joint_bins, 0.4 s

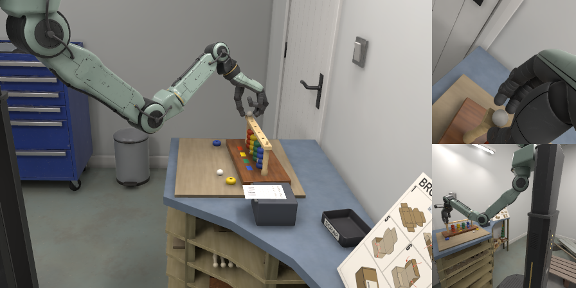R joints -38 42 83 -23 -90 29, 687 396 982, 6 0 -100, 100 3 6, 32, tips 20 31 148, 31 82 150, 8 81 149, -13 48 80. Torso joints 607. Base. Camera 391 -1043 1474, 11 91 -39, 99 -10 4

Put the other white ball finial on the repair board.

128 128 128 128 128 128 51 128 132 128 128 124 128 129 124 128 128 128 128 128 128 128 128
